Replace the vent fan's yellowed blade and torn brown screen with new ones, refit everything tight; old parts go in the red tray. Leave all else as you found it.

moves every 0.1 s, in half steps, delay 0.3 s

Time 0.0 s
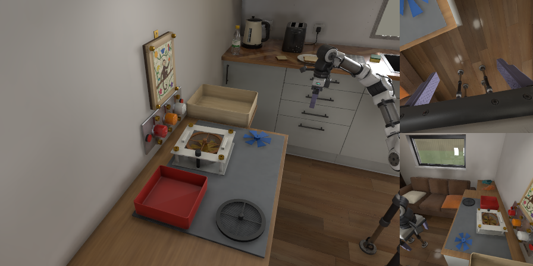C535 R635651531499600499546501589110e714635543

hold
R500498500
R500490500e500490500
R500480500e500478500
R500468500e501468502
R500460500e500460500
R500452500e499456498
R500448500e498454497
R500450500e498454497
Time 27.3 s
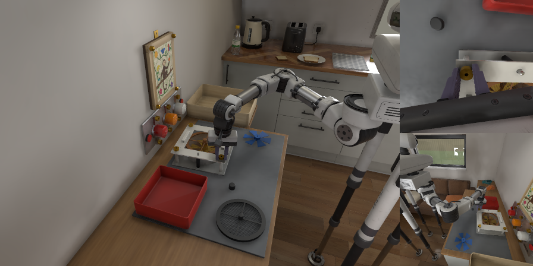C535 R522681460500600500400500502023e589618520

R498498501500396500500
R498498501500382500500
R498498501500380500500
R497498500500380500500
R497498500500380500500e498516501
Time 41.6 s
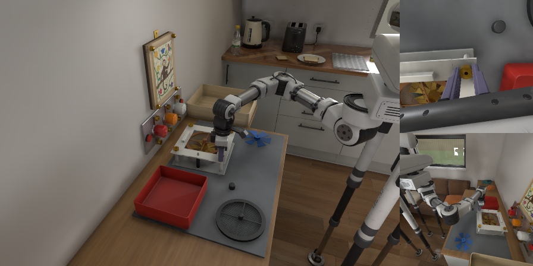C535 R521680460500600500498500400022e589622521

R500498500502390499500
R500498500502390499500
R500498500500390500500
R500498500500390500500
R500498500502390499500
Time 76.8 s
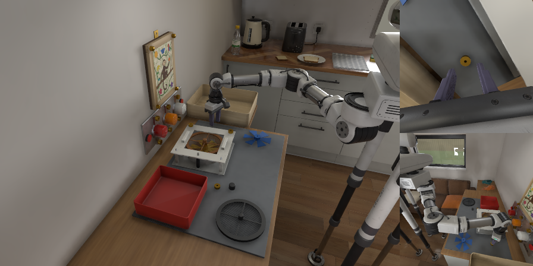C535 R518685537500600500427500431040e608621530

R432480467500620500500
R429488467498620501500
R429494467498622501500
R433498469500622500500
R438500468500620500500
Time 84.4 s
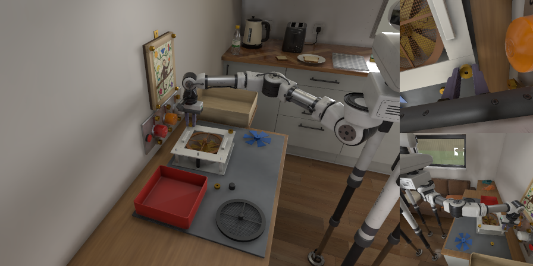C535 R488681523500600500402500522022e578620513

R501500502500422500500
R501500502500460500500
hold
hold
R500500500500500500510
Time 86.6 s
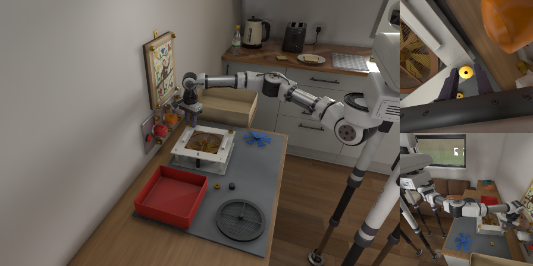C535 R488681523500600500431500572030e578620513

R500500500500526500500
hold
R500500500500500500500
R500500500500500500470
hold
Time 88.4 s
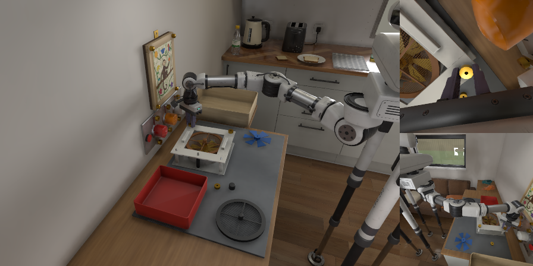C535 R488681523500600499424500565024e578620513

R501500502501392502500
R501498502503398500500
R501500502502434499500
R501500502500474500500
hold
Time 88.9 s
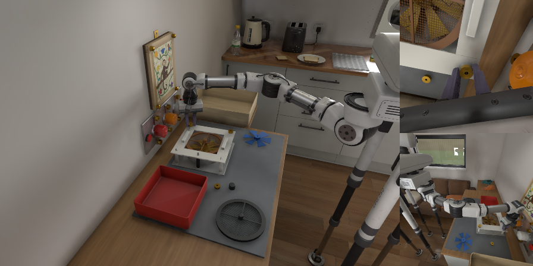C535 R488681523500600500404500473024e578621513

R501500502500500500500
R501500502500500500510
R501500502500500500506
hold
hold
hold
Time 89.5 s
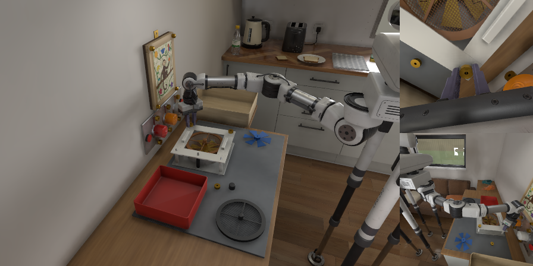C535 R488681523500600500416500445024e578621513

hold
hold
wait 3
R499500498500508500500
R499500498500544500500
R500500500500584500500
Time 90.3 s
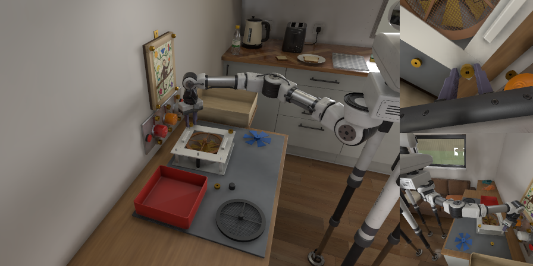C535 R488681523500600500416500446030e579621513

R500500500500604500500
R500500500500608500500
R499500498500610500500
R500500500498610501500
R500500500498610501500
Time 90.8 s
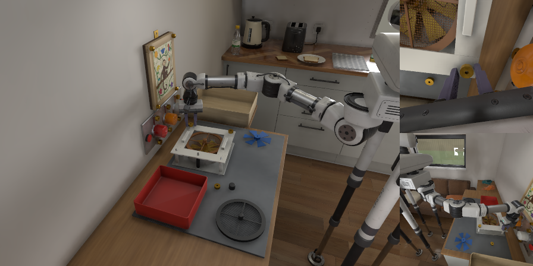C535 R488681523500600500400500501030e578620513

R500498500500610500500
R500498500500610500500
R500500500500602500500e500500500
R500502500498566501500
hold
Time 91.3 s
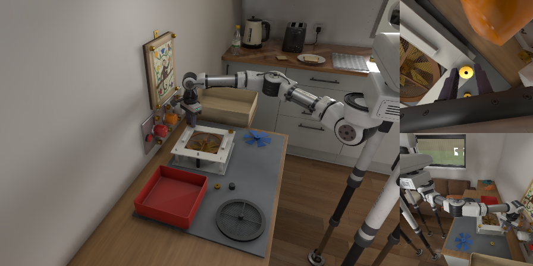C535 R488681523500600500446500584030e578619513

R500500500500504500500
hold
R500498500500500500470
hold
hold
hold
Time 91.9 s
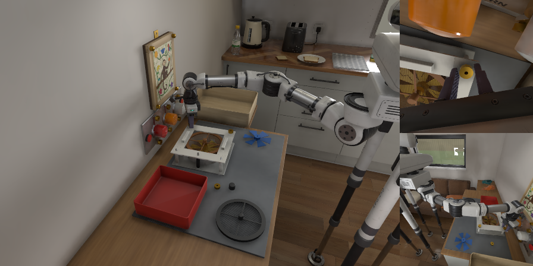C535 R488681523500600500483500598030e579619513

hold
hold
hold
hold
R501500502500492500500
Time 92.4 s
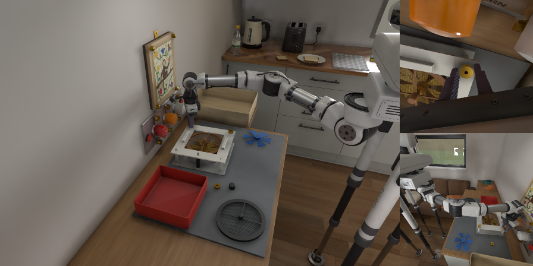C535 R488681523500600500482500598023e579619513

R501500502502456499500
R501500502502416499500
R501500502502396499500
R501500502502392499500
R501500502502390499500
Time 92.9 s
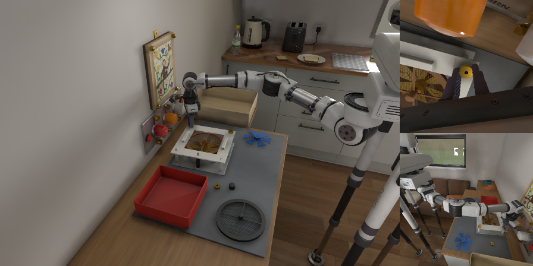C535 R488681523500600500471500596022e579619513

R501500502502390499500
R501500502503390500500
R501500502503392500500
R501500502503392500500
R501500502503398500500
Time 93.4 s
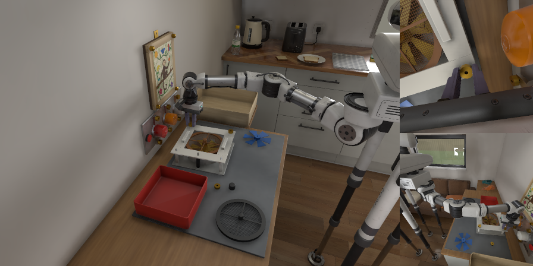C535 R488680523500600499405500531022e578620513

R501500502503434500500
R501500502500474500500
R501500502500494500500
hold
hold
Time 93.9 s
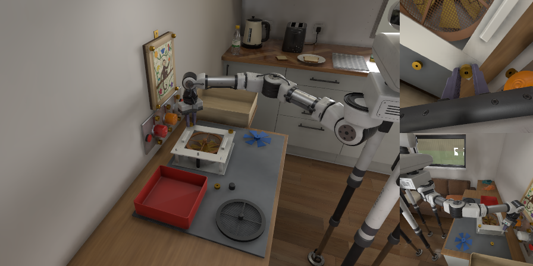C535 R488680523500600500415500448022e578621513

R501500502500502500510
R501500502500502500508
hold
hold
hold
hold
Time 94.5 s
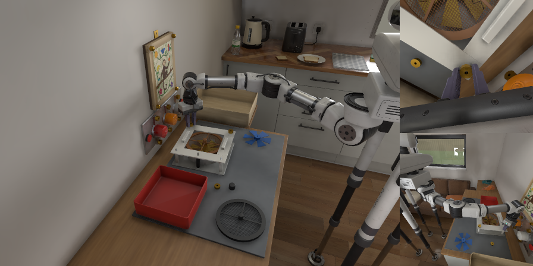C535 R488680523500600500416500446023e578621513

R499500498500508500500
R500500500500544500500
R500500500500584500500
R500500500500604500500
R499500498500608500500
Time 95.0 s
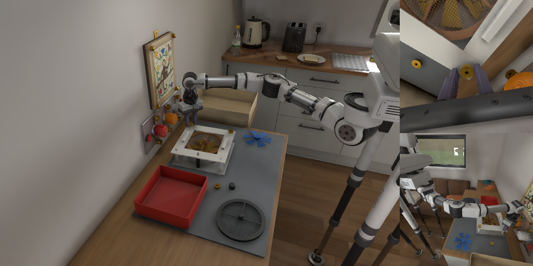C535 R488680523500600500413500450030e578621513

R500500500500610500500
R500500500498610501500
R500500500498610501500
R500500500500610500500
R502500499500610500500
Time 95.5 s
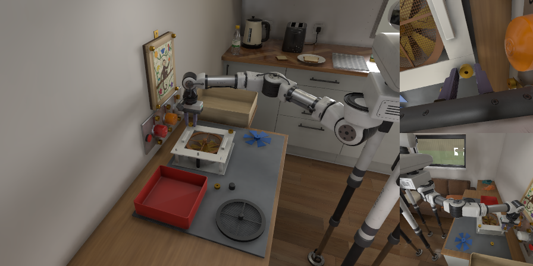C535 R488680523500600500408500540030e578620513

R500500500500602500500
R500500500500566500500
hold
hold
hold
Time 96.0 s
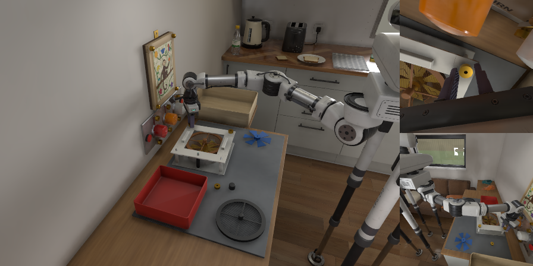C535 R488680523500600500478500598030e579618512

R500500500498500501470
hold
hold
hold
hold
hold
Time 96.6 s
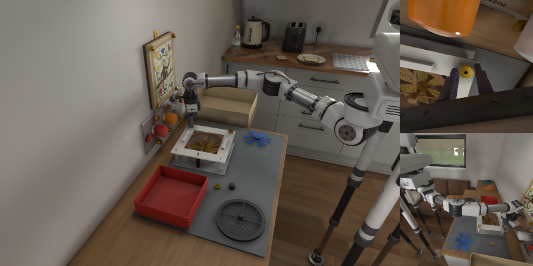C535 R488680523500600500483500598030e579618513

R500500500500476500500
R500500500502434499500
R500500500502404499500
R500500500502392499500
R500500500502390499500
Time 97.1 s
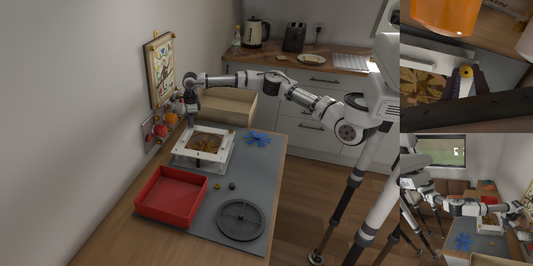C535 R488680523500600500477500597024e579618513

R500500500502390499500
R500500500500390500500
R500500500500390500500
R500500500500390500500
R500500500500390500500
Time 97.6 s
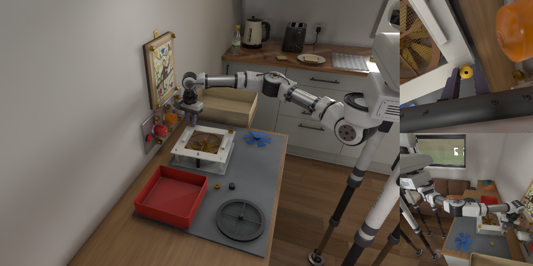C535 R488680523500600500408501540024e578619512

R500500500500414500500
R503500500500456500500
hold
hold
R500500500500500500500
